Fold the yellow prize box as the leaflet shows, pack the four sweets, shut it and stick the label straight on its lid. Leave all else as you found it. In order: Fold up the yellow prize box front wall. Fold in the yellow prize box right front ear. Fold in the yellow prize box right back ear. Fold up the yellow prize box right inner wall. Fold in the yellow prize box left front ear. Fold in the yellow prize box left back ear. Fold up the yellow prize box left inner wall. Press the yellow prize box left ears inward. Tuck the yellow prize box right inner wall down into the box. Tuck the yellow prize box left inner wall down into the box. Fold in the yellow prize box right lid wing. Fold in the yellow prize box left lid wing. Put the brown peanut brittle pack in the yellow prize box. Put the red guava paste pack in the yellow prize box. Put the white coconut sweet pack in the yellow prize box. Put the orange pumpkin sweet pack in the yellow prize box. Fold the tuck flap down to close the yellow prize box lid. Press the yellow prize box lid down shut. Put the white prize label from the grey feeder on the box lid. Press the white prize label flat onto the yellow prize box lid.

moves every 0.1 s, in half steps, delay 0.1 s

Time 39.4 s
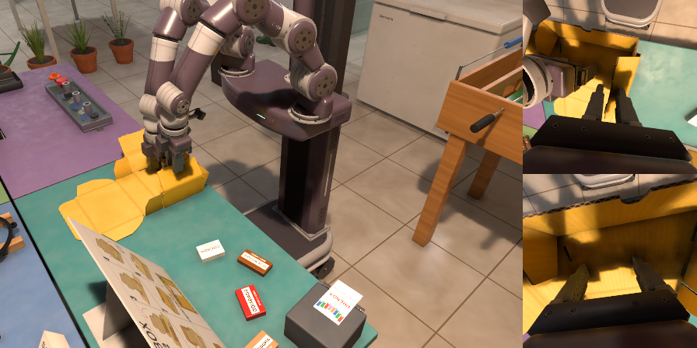C537 R425689494495600496564500423080e447574529 L439666475484597519561525425024e490559487

L500482500499500498500
L514468481493500494500
L521460472487500490500
L518458475485500489500
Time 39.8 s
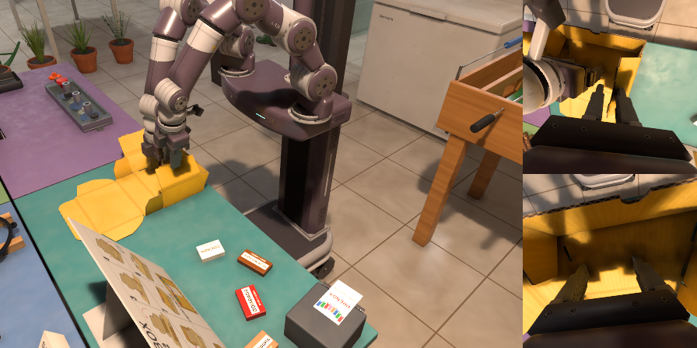C537 R425689494495600496564500423080e447574529 L441660473487598515562520424024e493556488

L510464483485502489500
L500478485488516492500
L493494483492530497500
L485502480494536502500
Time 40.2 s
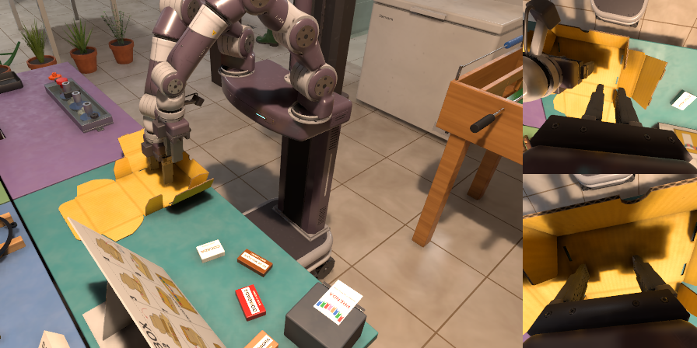C537 R425689494495600496564500423080e447574529 L442655470493599508557510418024e494554490

L485504480494536502500
L485504480493536503500
L485504480493538503500
L485506480493538503500
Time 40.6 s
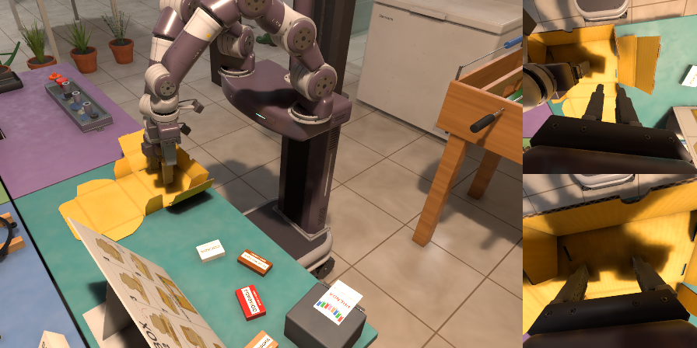C537 R425689494495600496564500423080e447574529 L439656465493600504530506405024e492556488

R501516502 L486508482494536502500
R499500503 L486508482494536502500
R503484501501500502510 L489510483493538503500
R512480491504500499500 L490510485493536505500
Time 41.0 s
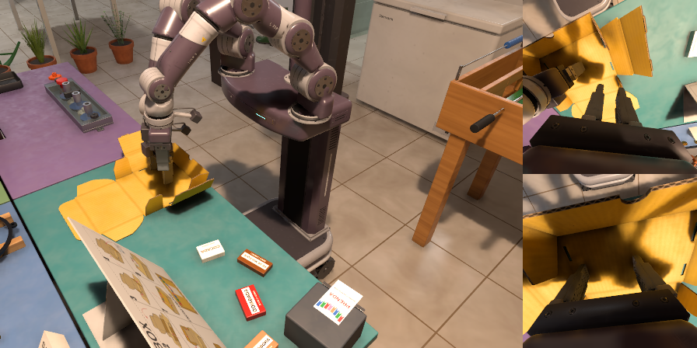C537 R425688493495600496564500423082e447573530 L436658461493600502502502400024e490559487

R524486480504500494500 L490510487493536505500
R530498473507500491500 L492512486493536503500
R526504474508502493500 L490514487493536503500
R517514484 L491516488494536502500
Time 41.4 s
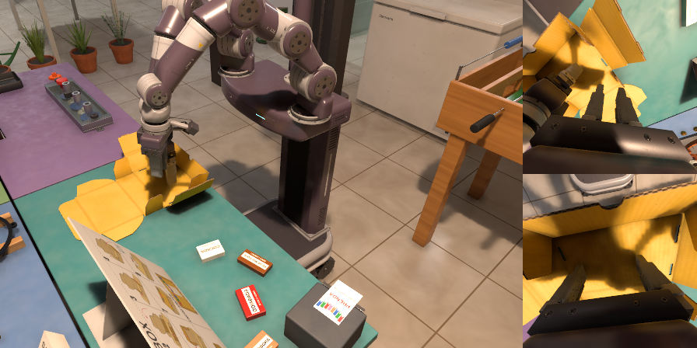C537 R430686489500600500563500423090e450575527 L434660458491600500479498402024e488561485

R507522495501500497500 L492516490494538502540
R501524502 L493518492493538503540
R501524502 L493520492493536503540
R501524504 L494522491493536503533
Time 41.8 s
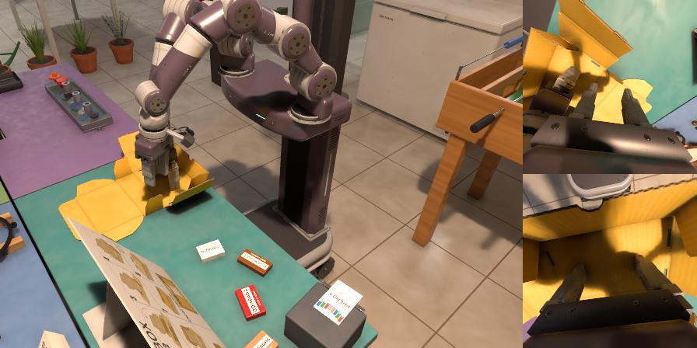C537 R431689487502600501563500423089e449577525 L432664456489599498453493412070e486564483

L494524491494536502500
L495524493494536502500
L496522495495536504500
L497520497495528504500
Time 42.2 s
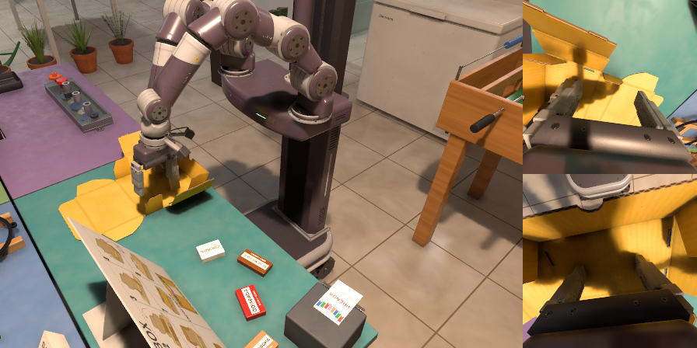C537 R431689487501600500563499423089e449577525 L431669455486599497432488428093e485566482

L499518498496518501500
L499512498498508501500
hold
L500500500500500500500
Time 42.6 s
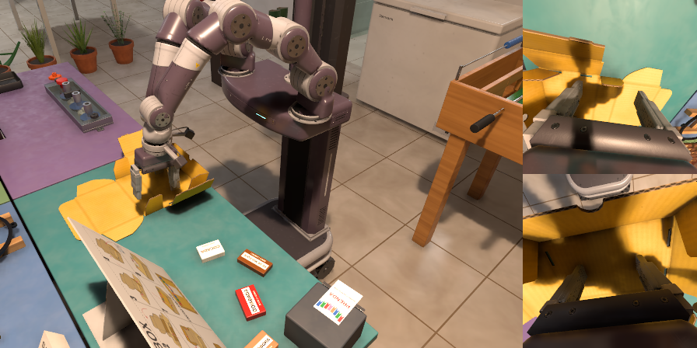C537 R431689487501600500563499423089e449577525 L431672455484599497424486437093e484568481

hold
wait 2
L497502497
hold
hold
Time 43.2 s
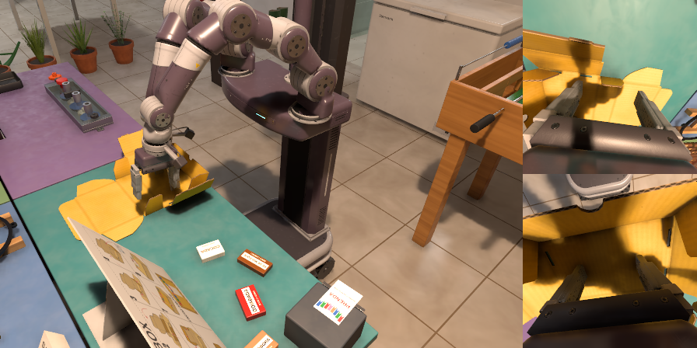C537 R431689487501600500563499423089e449577525 L431672455485599497424486436093e484568481

hold
R501524504 L497526499505500496500
R501526504 L497552499510502492500
L497560499513502488500
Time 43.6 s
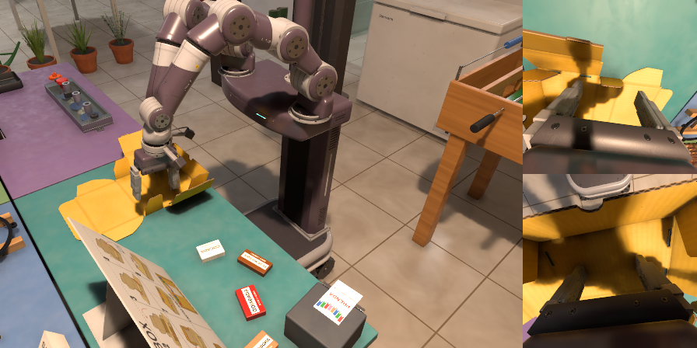C537 R431689487501600500563499423089e449577525 L431675455487599499424489436093e481572480

L497550499513502488500
L501536502510502492500
L506522504505500496500
L509510507501500497500
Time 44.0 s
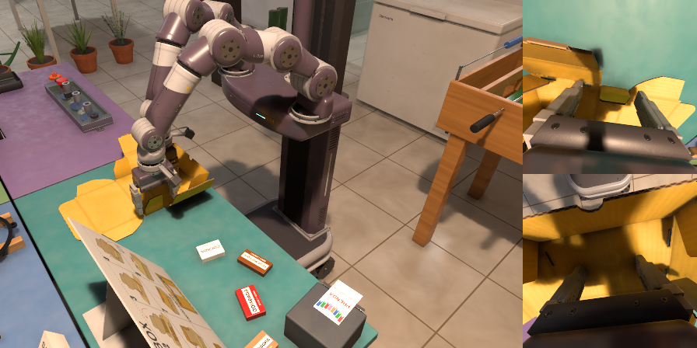C537 R431689487501600500563499423089e449577525 L431685455494600507422500437093e478580476

L513500510
L512490508
L509482507
L513478510501500497500
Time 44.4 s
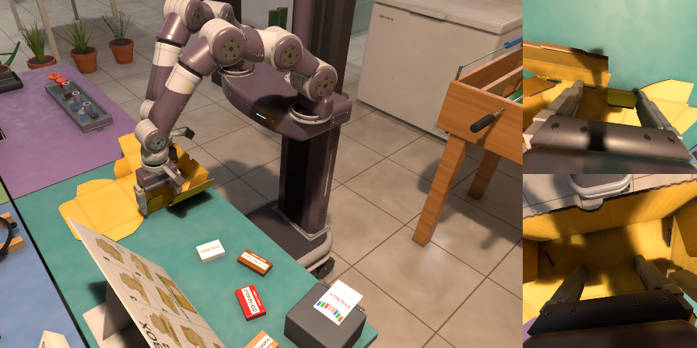C537 R431689487501600500563499423089e449577525 L433683457494600506422499437094e479577478

L517476515505500496500
L525474518506500493500
L530474522507502491500
L535476527508502488500
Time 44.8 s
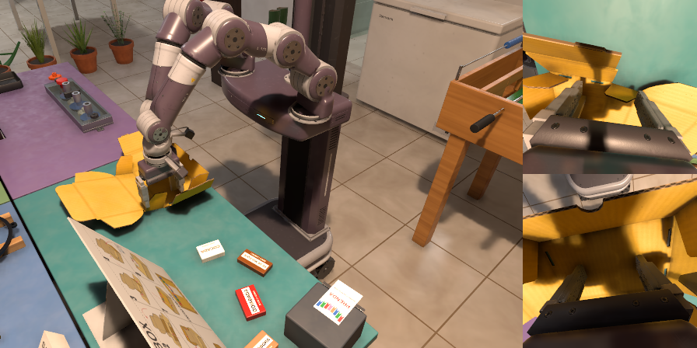C537 R431689487501600500563499423089e449577525 L437677460496600509422503437094e482572479

L538482530510502487500
L541490531510502487500
L540496529510500487500
L534506525506500493500
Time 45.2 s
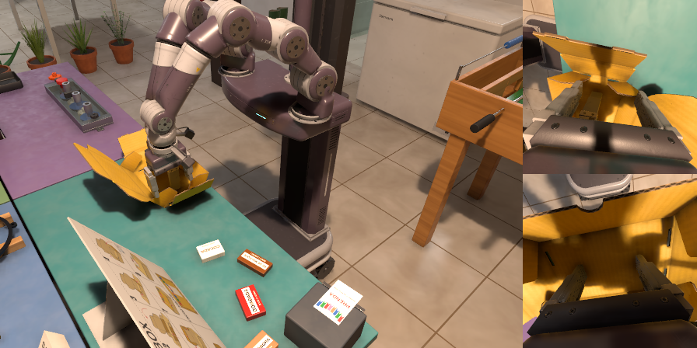C537 R431689487501600500563499423089e449577525 L444674465503599514422511438094e484568481

L528512521500500500500
L522514517494500500500
L513514512491498499500
L506510504
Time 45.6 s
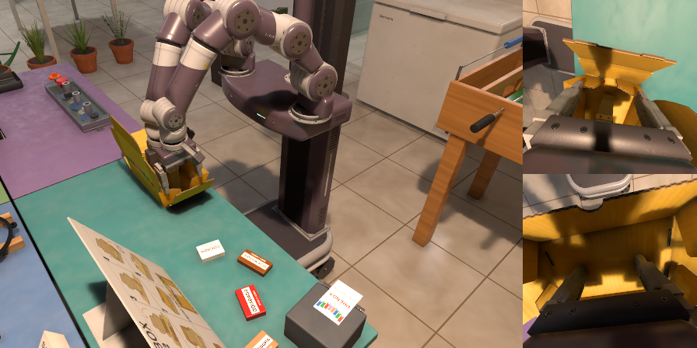C537 R431689487501600500563499423089e449577525 L448675468501600509422506437093e486565484

L500510500499500498491
L496510495500500500500
L494512496498500501481
Re497518493 L493512494495500504500e493498499
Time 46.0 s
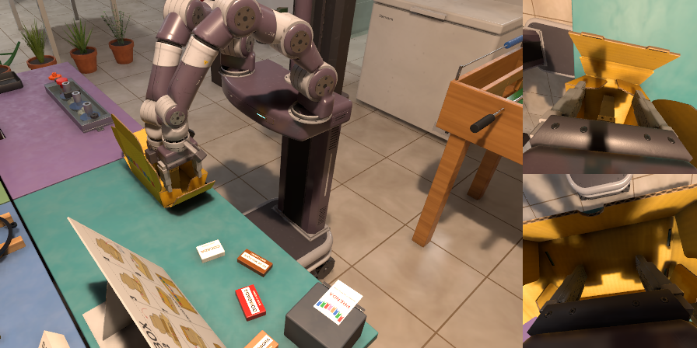C537 R431689487501600500563499423089e449577525 L447675468500600507422504437072e486565485

L493510494494500507490
hold
L499510498
L500514500500500500500
